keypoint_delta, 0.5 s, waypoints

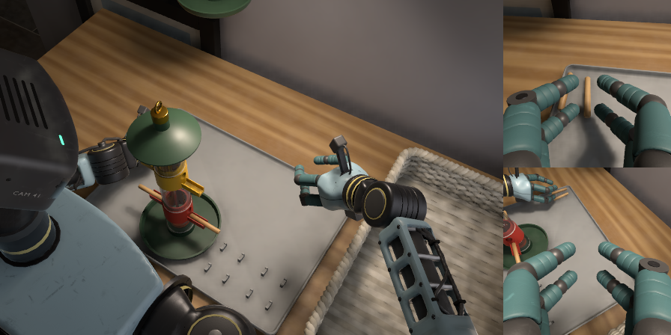R 120 752 531, -40 61 68, 87 1 50, 23, tips 18 -20 131, 19 20 131, -19 19 131, -19 -20 131. L -180 918 776, 40 45 80, 89 0 -45, 18, tips 19 18 130, 19 -16 130, -19 -17 130, -19 16 130. Base. Camera 970, 1 81 59, 100 -1 0

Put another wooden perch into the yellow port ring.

R500500500496500498504500502i500501500m500500500r500500500 L503522505505499498496499502t500502501i500497501m500497501r500503501 B500500500
